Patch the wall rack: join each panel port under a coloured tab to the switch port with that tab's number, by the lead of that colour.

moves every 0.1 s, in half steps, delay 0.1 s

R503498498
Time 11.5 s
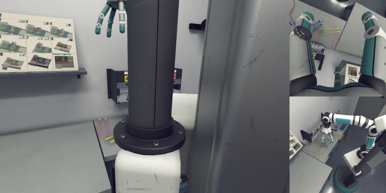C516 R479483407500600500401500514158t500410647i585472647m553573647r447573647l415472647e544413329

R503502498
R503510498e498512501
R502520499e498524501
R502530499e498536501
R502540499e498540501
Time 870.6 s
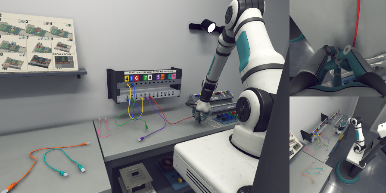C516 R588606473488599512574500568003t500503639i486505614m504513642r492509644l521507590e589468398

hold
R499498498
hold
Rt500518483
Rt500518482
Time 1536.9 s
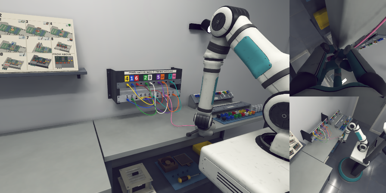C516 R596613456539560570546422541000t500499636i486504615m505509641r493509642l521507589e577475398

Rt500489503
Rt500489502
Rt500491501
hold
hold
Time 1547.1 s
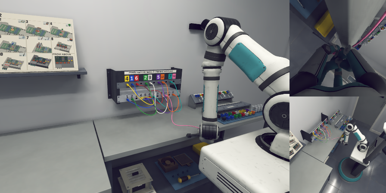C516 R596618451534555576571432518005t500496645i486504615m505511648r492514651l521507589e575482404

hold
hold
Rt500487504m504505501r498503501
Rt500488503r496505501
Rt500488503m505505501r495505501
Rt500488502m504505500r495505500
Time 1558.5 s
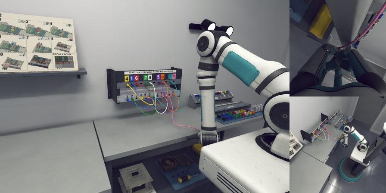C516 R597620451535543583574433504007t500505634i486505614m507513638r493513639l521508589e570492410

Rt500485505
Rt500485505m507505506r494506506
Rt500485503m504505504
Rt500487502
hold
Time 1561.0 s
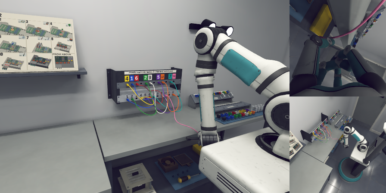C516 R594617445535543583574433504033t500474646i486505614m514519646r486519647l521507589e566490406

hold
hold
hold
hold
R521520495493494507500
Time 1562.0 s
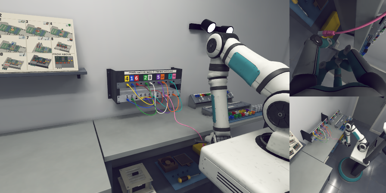C516 R602627445521555581582445517033t500474646i486504614m514520646r486519647l521507589e582493415

R512520499494488523500
R509516499495486525500
R506512498497486524500
R503508498498486526500
R498504497500484524500
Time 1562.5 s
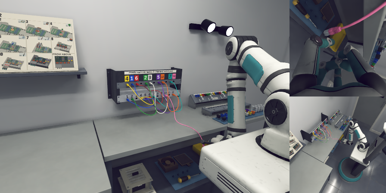C516 R604632445499561580589464529033t500474646i486504614m514520646r486519647l521507589e604495418

R497500495501482523500
R494496494501480523500
R493494493502480525500
R490492492504478524500
R487492492505476521500
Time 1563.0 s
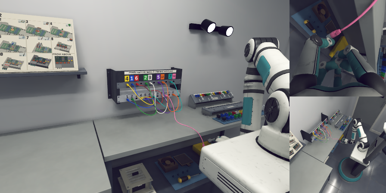C516 R601632444473557578589484543033t500474646i486504614m514520646r486519647l521507589e623497416

R486490490505474518500
R484488491507472517500
R484486491508470516500
R486488493507470514500
R491492494506480508500
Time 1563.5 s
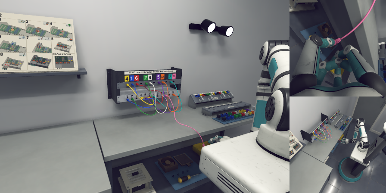C516 R597629441446546570577494563033t500474646i486504614m514520646r486519647l521507589e637500412

R495496496502492503500
hold
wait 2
R502498499
R500500500
R493506504504508502500
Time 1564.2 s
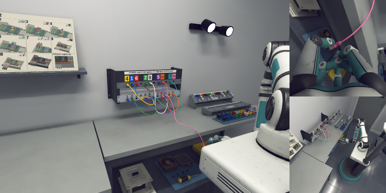C516 R596628441440544567573495568033t500474646i486504614m514520646r486519647l521507589e640500411

R487512506505514504500
R486512507
R488508511
R491506511500502500500
R494504509
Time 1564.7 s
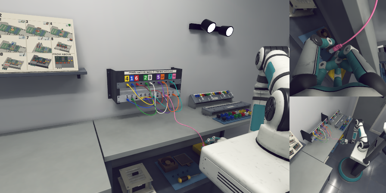C516 R593631444444541572577495563033t500474646i486504614m514520646r486519647l521507589e636505415

R495502503
R497500502
R498500501
hold
hold
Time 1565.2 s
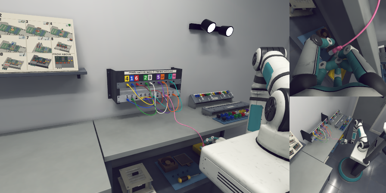C516 R592632445445541572578495562033t500474646i486504614m514520646r486519647l521507589e634506417

hold
hold
hold
R499498498
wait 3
Rt500508502m496494500r504495500
hold
Rt500508501r504495500
R501498497t500511499m496495500r504495500
Rt500512498m496495500r504494500
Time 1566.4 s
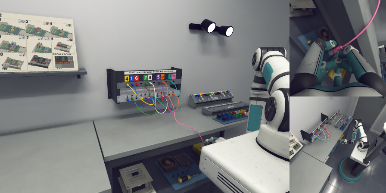C516 R592632445445541572578495562019t500482648i486504614m510514647r490515647l521507589e634506417

Rt500510498m496495500
Rt500510496m496494499r503494499
Rt500515491m496494498r503494499
Rm496493498r502493499
Rt500513492m496492497r503491498
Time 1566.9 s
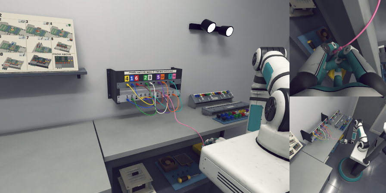C516 R592632445445541572578495563009t500492647i486504614m507511648r491515650l521507589e634506417

hold
Rt500510493
Rt500513491m494489493r502493496
Rt500516490m493487492r507487493
Rt500520487
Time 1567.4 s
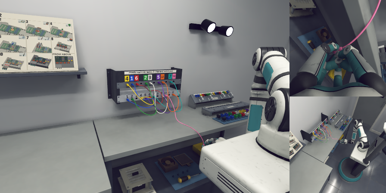C516 R592632445445541572578495563008t500493646i486504614m506511649r491515651l521507589e634506417

Rt500521486
Rt500521486
Rt500521486
Rm494486492
hold
hold
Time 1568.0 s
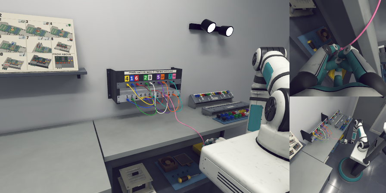C516 R592632445445541572578495562008t500496646i486504614m506513649r491516652l521507589e634506417

hold
Rt500479508m500499500r500499500
Rt500478508m500499500r500499500
Rt500479507m500501500
Rt500492501m500501500r500501500
Rt500505498m500501500
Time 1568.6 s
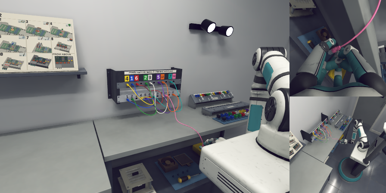C516 R592632445445541572578495562018t500479653i486504614m506512649r491515652l521507589e634506417

Rt500509497
Rt500510496
Rt500507497
Rt500505497
Rt500505497
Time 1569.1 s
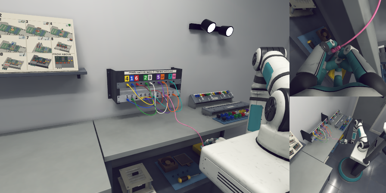C516 R592632445445541572578495563015t500485650i486504614m506513649r491516652l521507589e634506417

Rt500504497
Rt500504497
Rt500504497
hold
Rt500503498
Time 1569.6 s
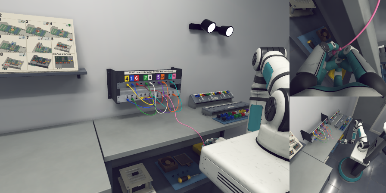C516 R592632445445541572578495562011t500492645i486504614m506513649r491516652l521507589e634506417

Rt500503497
hold
R503498498t500502497
R508498497
Rt500499499
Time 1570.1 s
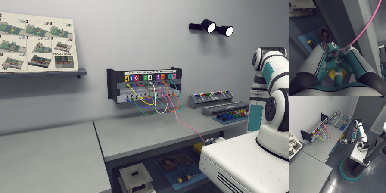C516 R592632445445541572578495563010t500495642i486504614m506513649r491517652l521507589e634506417

Rt500497500
R500498500t500501498
Rt500503498
hold
Rt500503499
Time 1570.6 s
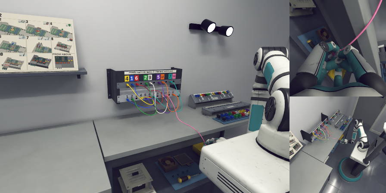C516 R593632445445541572578495562009t500495640i486504614m506513649r491517652l521507589e635506416

Rt500504496
Rt500502497
Rt500500498
Rt500500498
hold
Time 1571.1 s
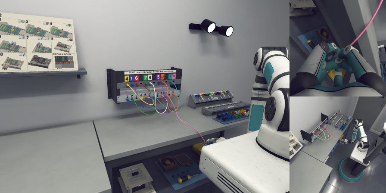C516 R593632445445541572578495563008t500497637i486504614m506513649r491517652l521507589e635506416

Rt500502497
Rt500503497
Rt500504497
Rt500504498
Rt500503501
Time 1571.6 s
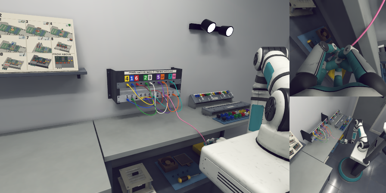C516 R593632445445541572578495563007t500499634i486504614m506513649r491517652l521507589e635506416

Rt500501503m504501499r496502500
Rt500498505m496489494r506486493
Rt500494507
Rt500492508m494487492
Rt500493507m494487492
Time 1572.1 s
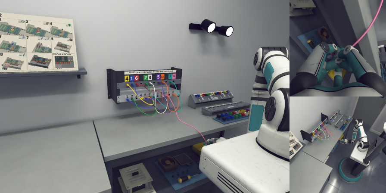C516 R593632445445541572578495563003t500497640i486504614m505509647r491513650l521507589e635506416

Rt500496503m494492493r504496498
Rt500500501m494495495
Rt500502499m495498497
Rt500503498
hold
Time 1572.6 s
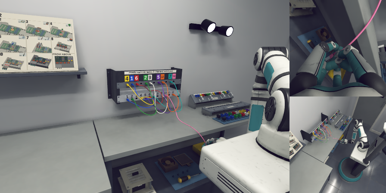C516 R593632445445541572578495562000t500490646i486504614m505502643r493506647l521507589e635506416

hold
hold
hold
hold
hold
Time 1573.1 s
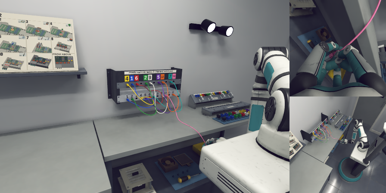C516 R593632445445541572578495562000t500491645i486504614m505502644r493506648l521507589e635506416

hold
hold
hold
hold
hold
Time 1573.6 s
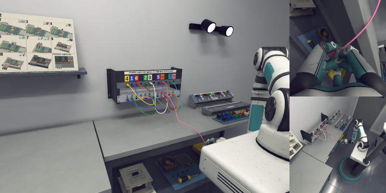C516 R593632445445541572578495562000t500491645i486504614m505502644r493506648l521507589e635506416

hold
hold
hold
hold
hold
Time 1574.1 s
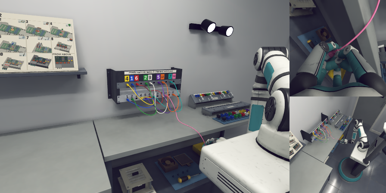C516 R593632445445541572578495562000t500491645i486504614m505502644r493506648l521507589e635506416

hold
hold
hold
Rt500488502m502507501r498507501
hold
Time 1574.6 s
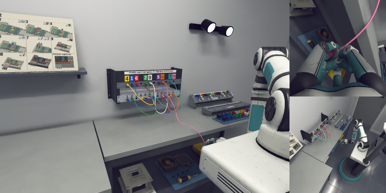C516 R593632445445541572578495562000t500491645i486504614m505502644r493506648l521507589e635506416

Rt500488502r498506501
Rt500490500m503506500r497506500
Rt500494499m504506500r496505500
Rt500498498m504506501r496505500
Rt500503497m506508503r496505500
